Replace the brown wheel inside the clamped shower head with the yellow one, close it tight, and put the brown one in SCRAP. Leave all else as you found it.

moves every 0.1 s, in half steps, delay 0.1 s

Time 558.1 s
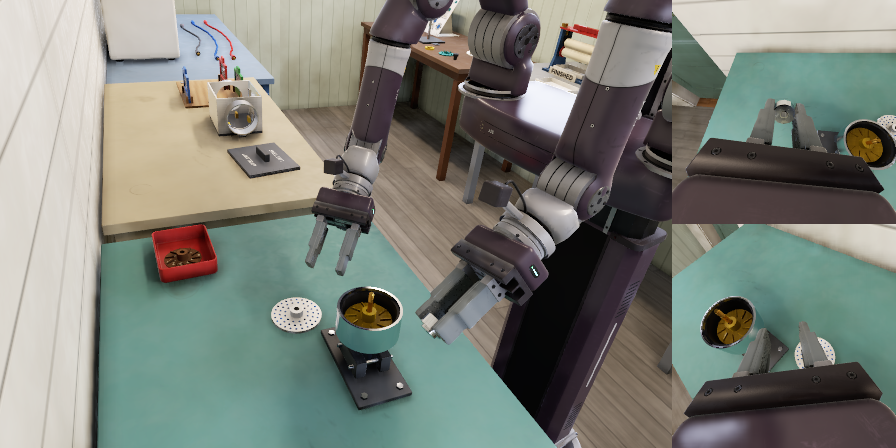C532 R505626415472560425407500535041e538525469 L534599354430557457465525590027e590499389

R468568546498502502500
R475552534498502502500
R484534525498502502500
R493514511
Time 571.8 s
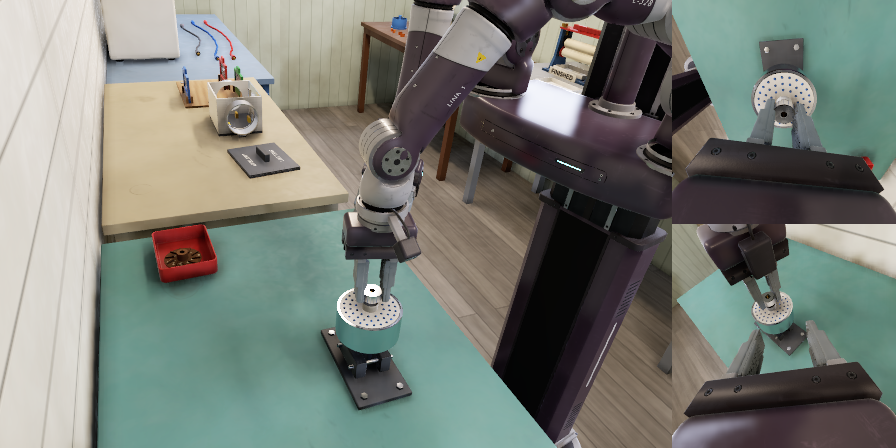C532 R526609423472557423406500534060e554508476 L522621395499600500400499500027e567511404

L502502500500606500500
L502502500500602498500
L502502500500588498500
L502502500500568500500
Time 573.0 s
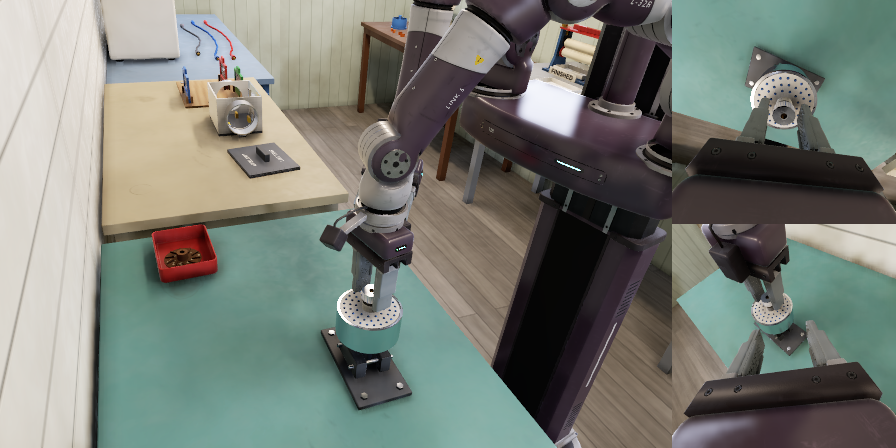C532 R526609423472557423406500534060e554508476 L522622395500600500446500584041e567511404

L504498500500472500500
L502498500500444500500
L502498500500418500500
L502498500500398500500
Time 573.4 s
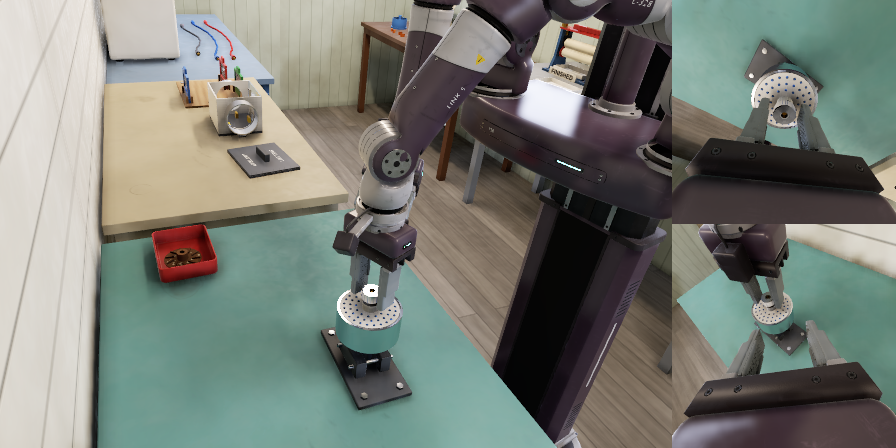C532 R526609423472557423406500534060e554508476 L522621395500600500430500571041e567511403

L502498500500392500500
L502498500498390500500
L502498500498390500500
L502498502500390500500
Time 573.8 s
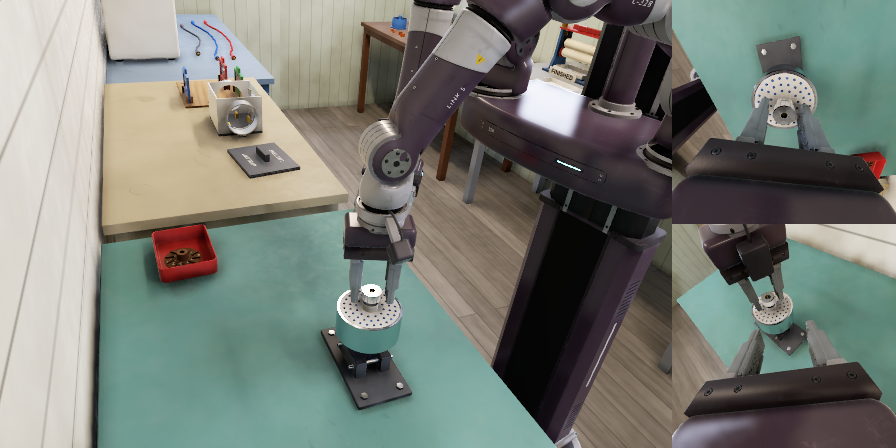C532 R526609423472557423406500534060e554508476 L522621395500600500401500489041e567511403

L502498500500390500500
L502498500500390500500
L502498500500390500500
L502498500500390500500
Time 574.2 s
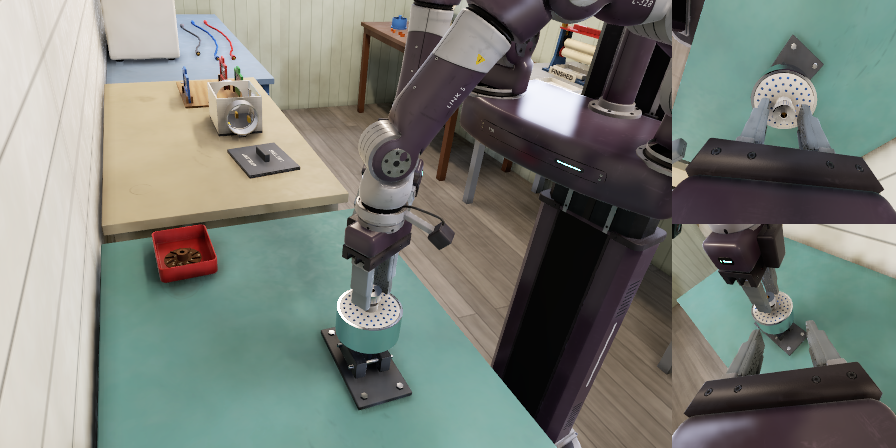C532 R526609423472557423406500534060e554508476 L522621395500600500441500419041e567511403

L502498500498390500500
L502498500498390500500
L502498500500390500500
L502498500500390500500
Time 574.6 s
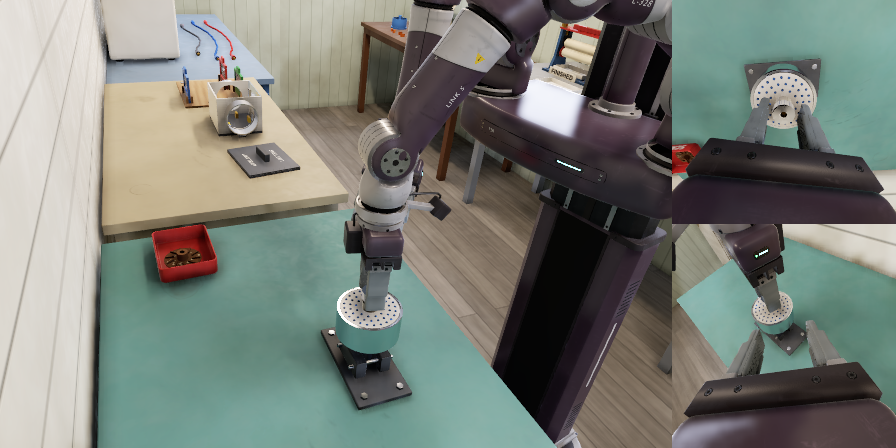C532 R526609423472557423406500534060e554508476 L522621395500600499510499401041e567511404

L502498500500390500500
L502498500500390500500
L502498500500390500500
L502498502498390500500
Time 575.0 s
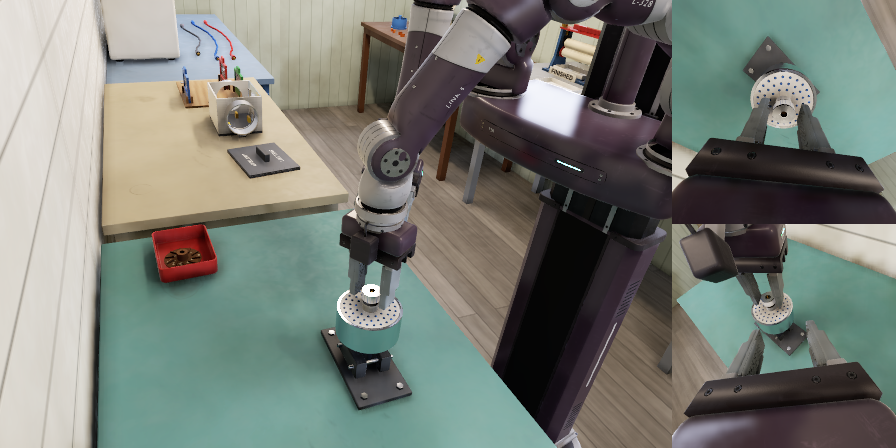C532 R526609423472557423406500534060e554508476 L522621394500600500586500449041e567511403

L502498500498390502500
L502498500498392502500
L504498500500390500500
L504500500500390500500
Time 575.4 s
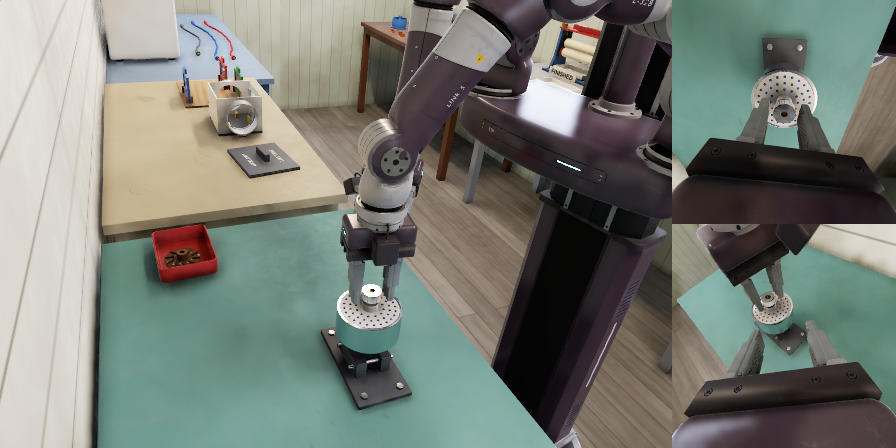C532 R526609423472557423406500534060e554508476 L522621395500600500596500530041e567511404

L502498500500390500500
L502498500500394500500
L502498500498410500500
L502498500498430500500
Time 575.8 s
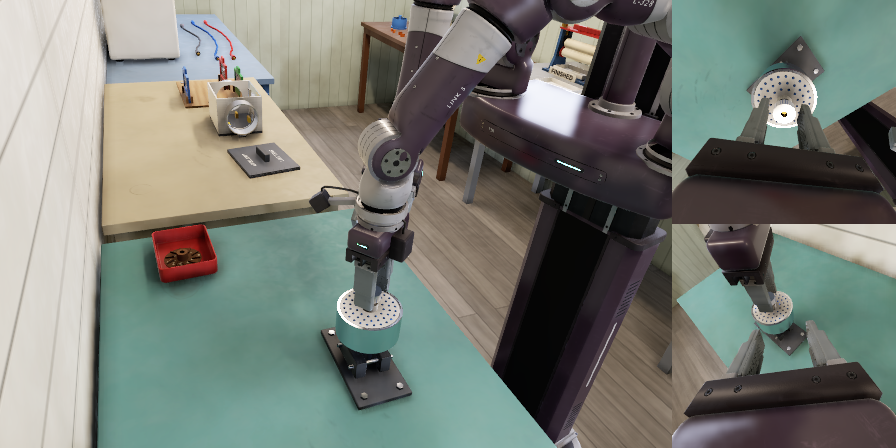C532 R526609423472557423406500534060e554508476 L522621394500600500545500589041e567511403

L502498502500460502500
hold
hold
L502498500500500500460
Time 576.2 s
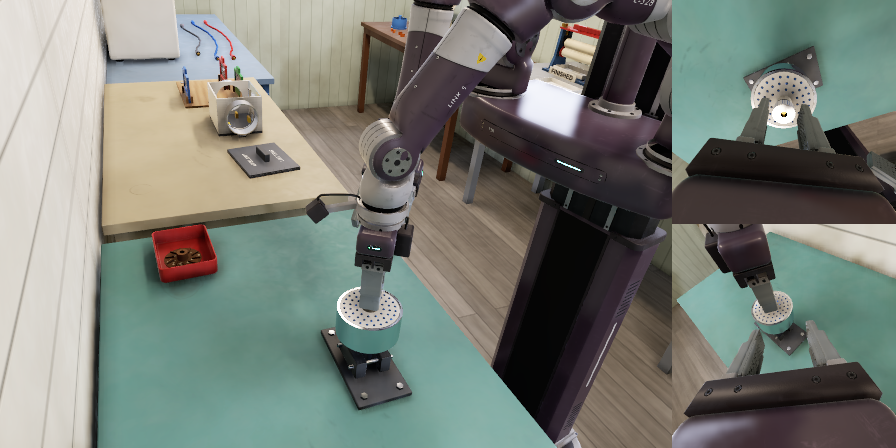C532 R526609423472557423406500534060e554508476 L522621395499600500521500598041e567511404

hold
hold
hold
L502498500500504500500
L502498500500526500500
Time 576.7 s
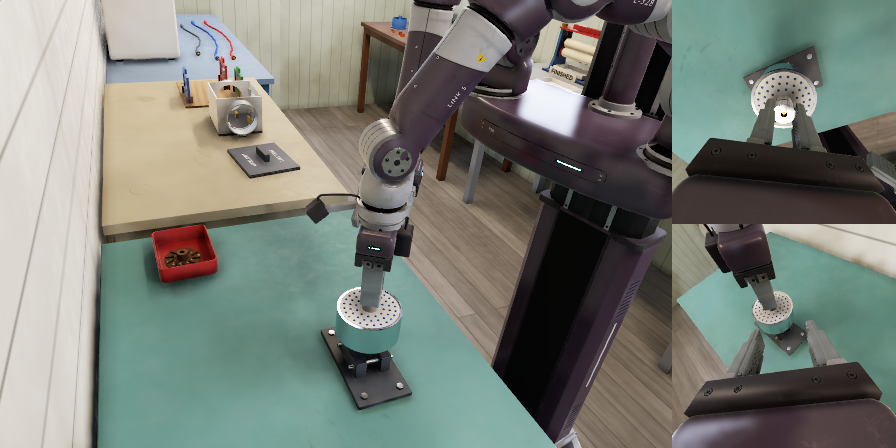C532 R526609423472557423406500534060e554508476 L522621395500600500521500598027e567511404

L502500500500554500500
L502500500500578500500
L502500500500594500500
L502500500500602500500
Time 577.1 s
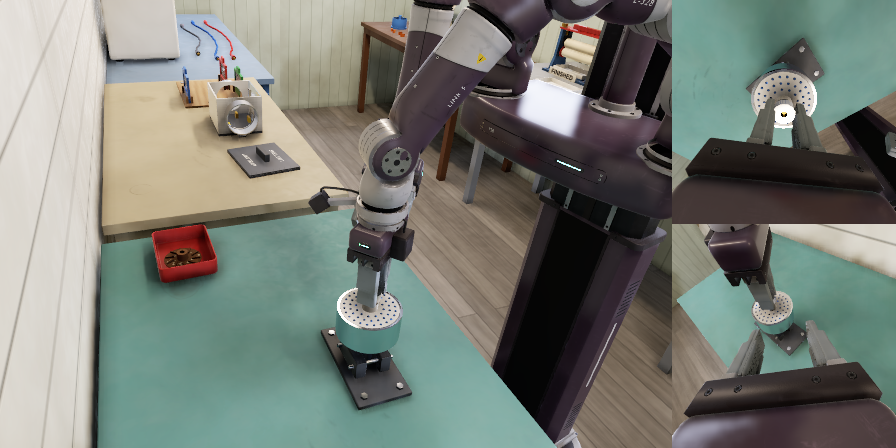C532 R526609423472557423406500534060e554508476 L522621395500600500555500583027e567511404

L502500500500604500500
L502500500500602500500
L502500500500602500500
L502500500500604500500
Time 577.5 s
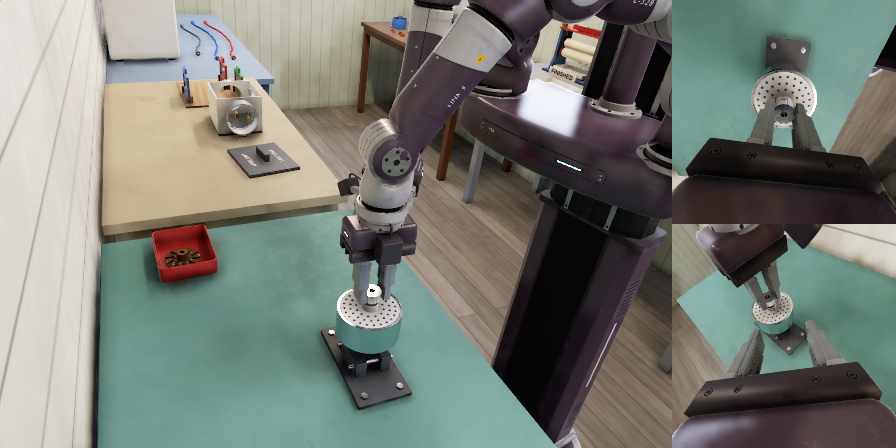C532 R526609423472557423406500534060e554508476 L522621395500600500598500521027e567511404

L502500500500604500500
L502500500502604498500
L502500500502602498500
L504500500500604500500
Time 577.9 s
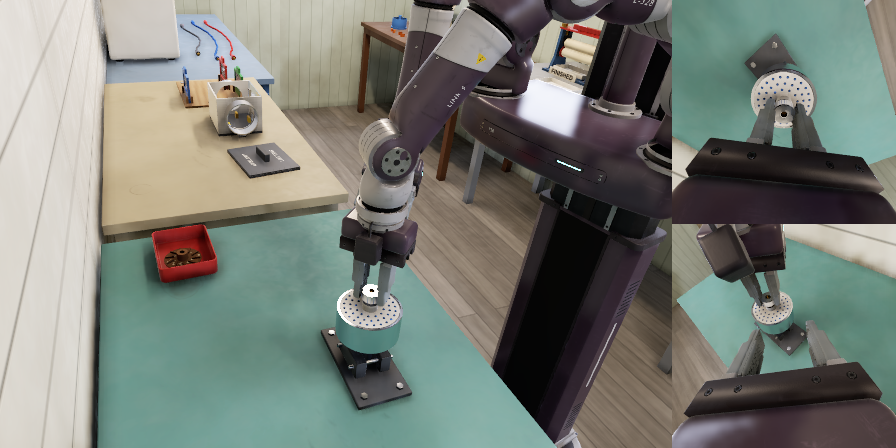C532 R526609423472557423406500534060e554508476 L522621395500600500584500446027e567511404

L504500500500604500500
L504500500500604500500
L504500500500602500500
L504500500500604500500
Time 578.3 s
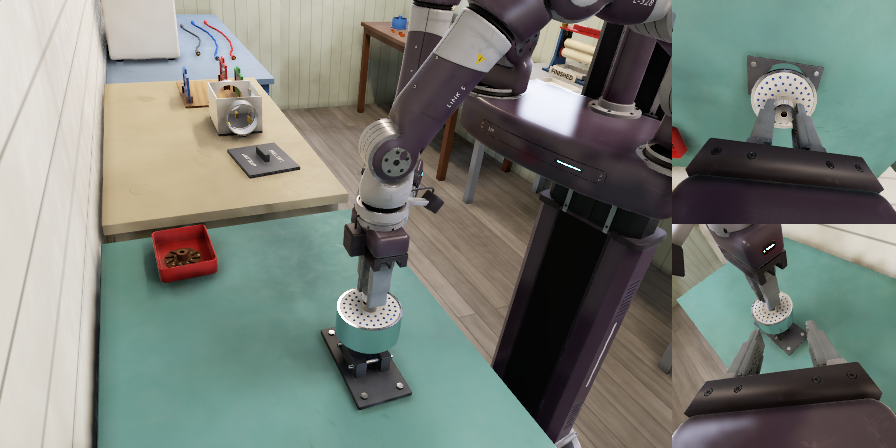C532 R526609423472557423406500534060e554508476 L522621395500600500522500402027e567511404

L504500500502604500500
L504500500502602498500
L504500500500602498500
L504500500500604500500
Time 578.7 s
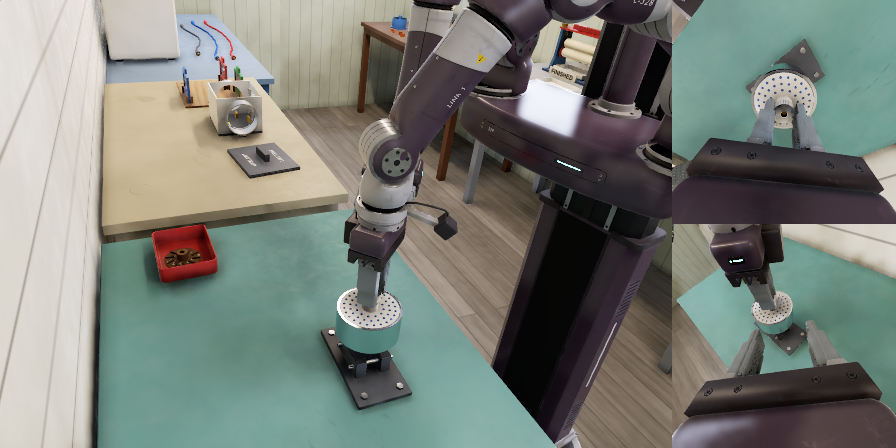C532 R526609423472557423406500534060e554508476 L522621395499600500447499415027e567511404

L504500500502604498500
L502500500500604498500
L502500500500604500500
L502500500502602500500
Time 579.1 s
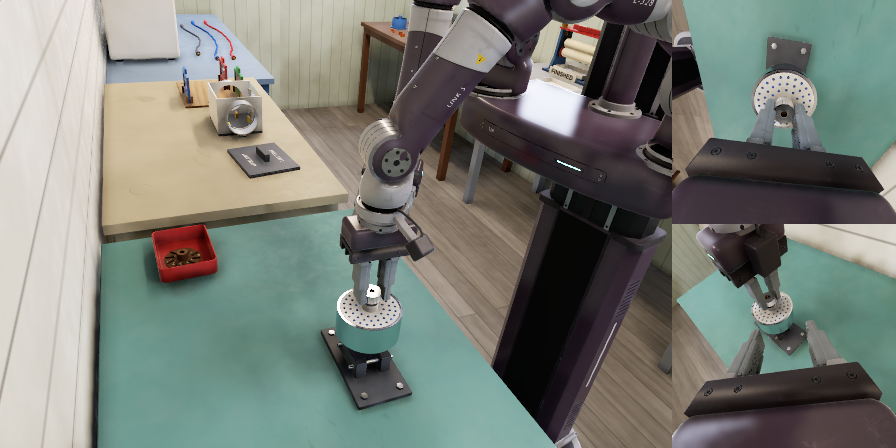C532 R526609423472557423406500534060e554508476 L522621395500600500402500478027e567511404

L502500500500604498500
L502500500500604500500
L502500500500600500500
L502500500500586500500
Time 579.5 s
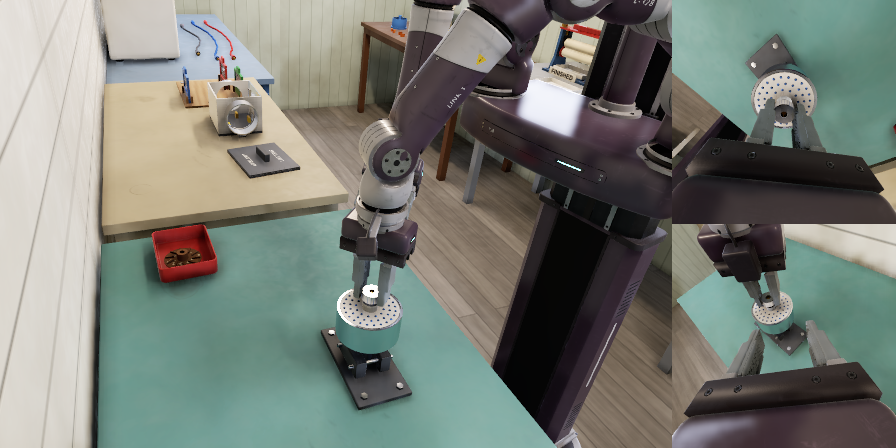C532 R526609423472557423406500534060e554508476 L522621395499600500415500553027e567511404

L502498500500566500500
L502498500500536498500
L502498500500512498500
L502498500500502500500
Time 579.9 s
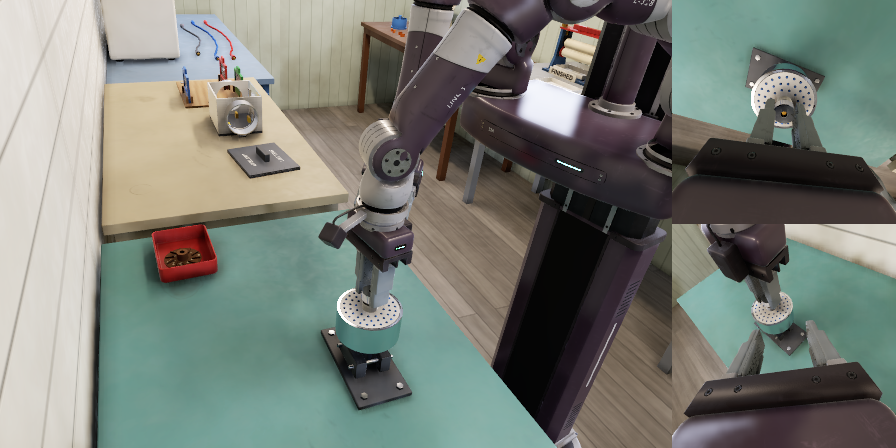C532 R526609423472557423406500534060e554508476 L522621395500600500451500587027e567511404

hold
hold
L502498500500500500514
hold
hold
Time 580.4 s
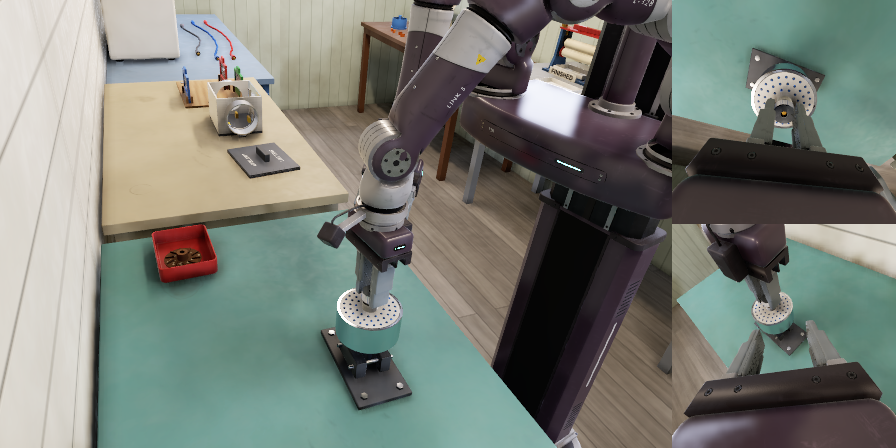C532 R526609423472557423406500534060e554508476 L522621395500600500452500587029e567511404

hold
L502500500500496500500
L502500500500472500500
L502498500500444500500
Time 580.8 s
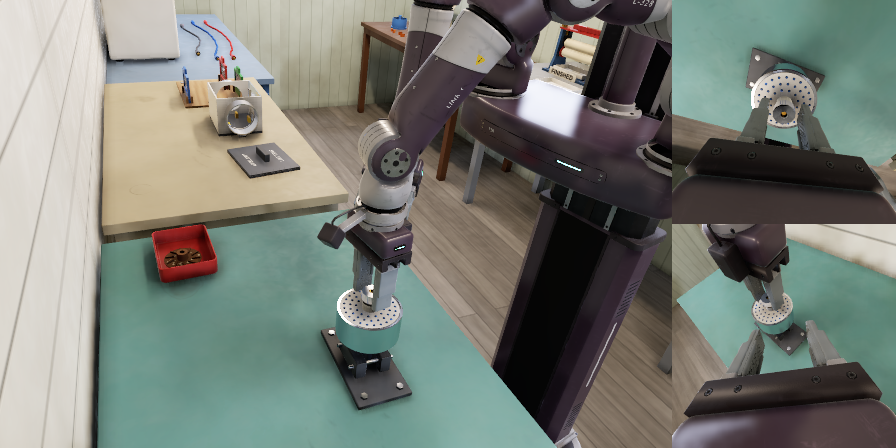C532 R526609423472557423406500534060e554508476 L522621395500600500448500586041e567512404

L504498500500418500500
L502498500500400500500
L502498500498392500500
L502498500498390500500
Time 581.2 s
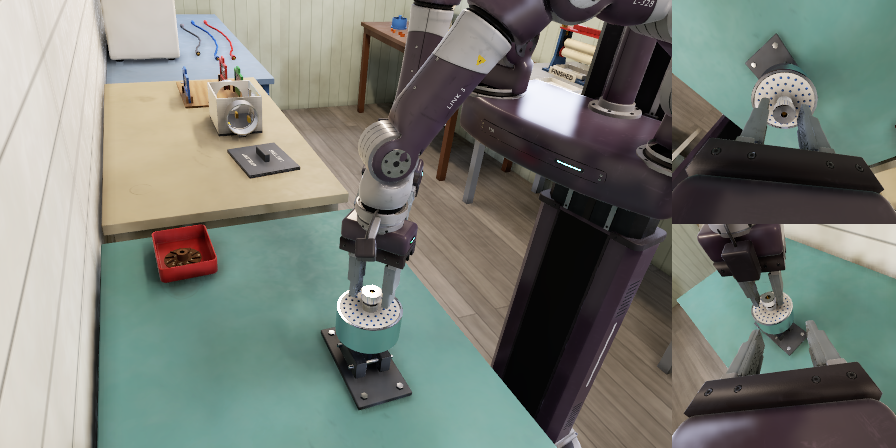C532 R526609423472557423406500534060e554508476 L522621395500600500407500536041e567512403

L502498500500390500500
L502498500500390500500
L502498500498390500500
L502498500498390500500
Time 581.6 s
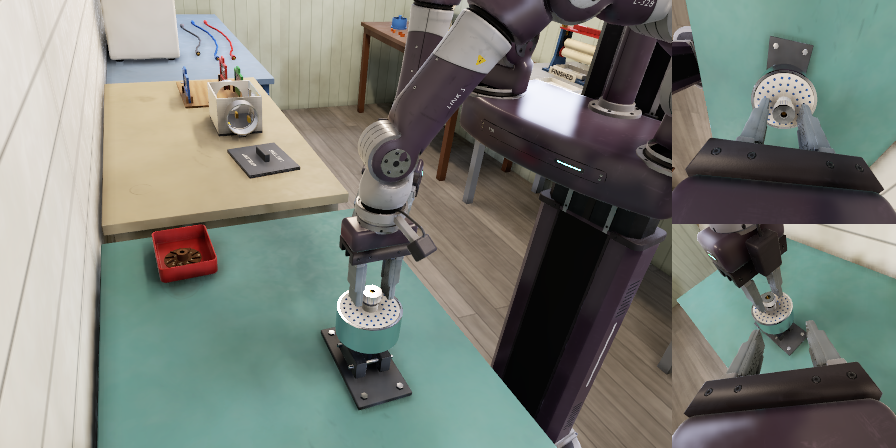C532 R526609423472557423406500534060e554508476 L522621395500600500411500455041e567512403

L502498500500390500500
L504500500500390500500
L504500500500390500500
L502498502500390500500
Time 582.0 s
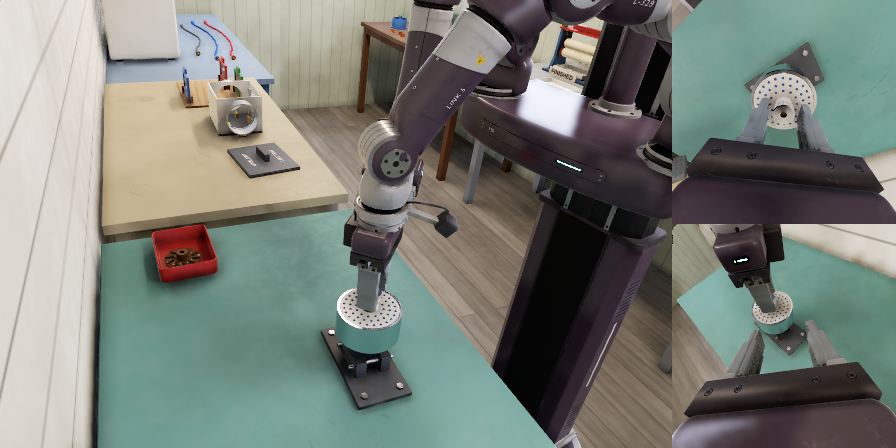C532 R526609423472557423406500534060e554508476 L522621395500600500473500404041e567512403

L502498500498392500500
L502498500498392500500
L502498500500390500500
L502498500500388502500
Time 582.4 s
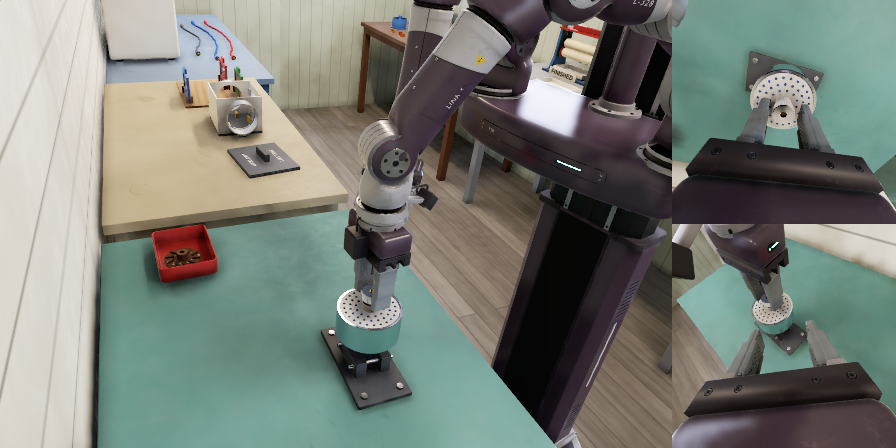C532 R526609423472557423406500534060e554508476 L522621395500600500543500410041e567512404

L502498500500390500500
L502498502500392500500
L502498500498390500500
L502498500498390500500
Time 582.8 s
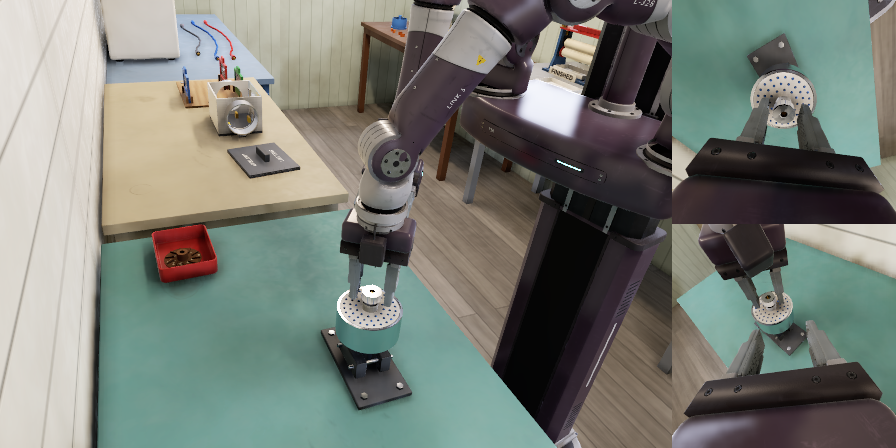C532 R526609423472557423406500534060e554508476 L522621395500600500596500472041e567512404

L502498500500392500500
L502498500500390502500
L502498500498390502500
L502498502498394500500
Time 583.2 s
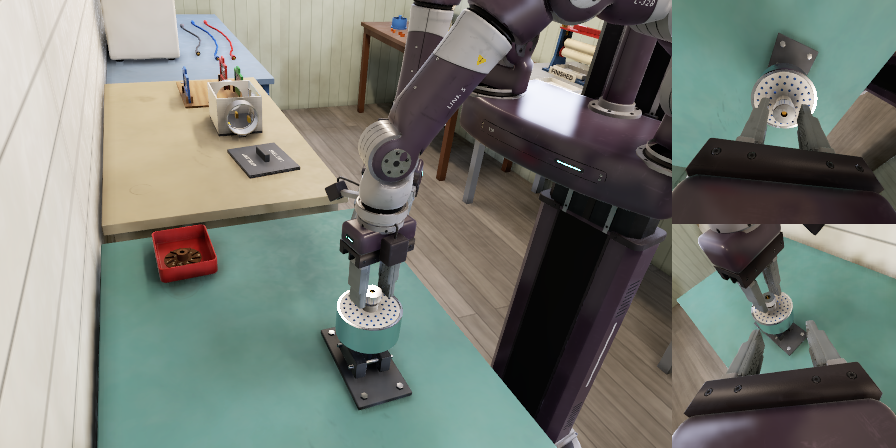C532 R526609423472557423406500534060e554508476 L522621395500600500579500561041e568512403

L502498502500408500500
L502500500500430500500
L502500500500462500500
L502498500500488500500
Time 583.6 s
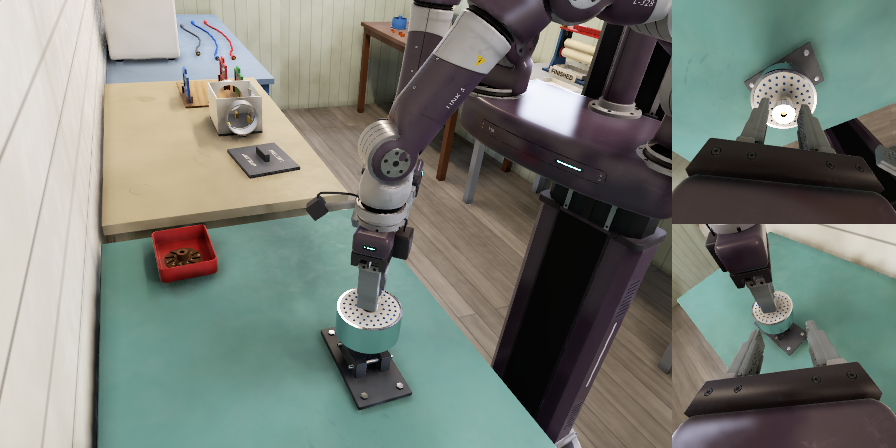C532 R526609423472557423406500534060e554508476 L522621395500600500530500596041e567512404

hold
L502498500500500500460
hold
hold
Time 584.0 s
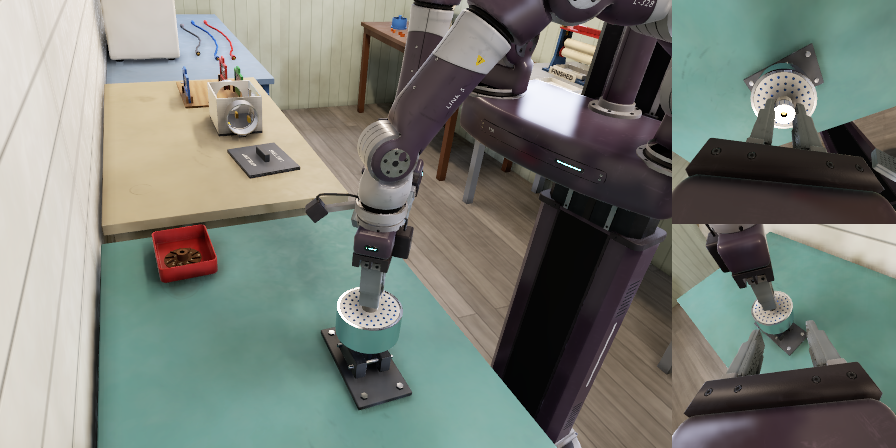C532 R526609423472557423406500534060e554508476 L522621395500600500527500596027e567512404

hold
L502498500500506502500
L502498500500528502500
L502498500500556500500
L502498500500582500500
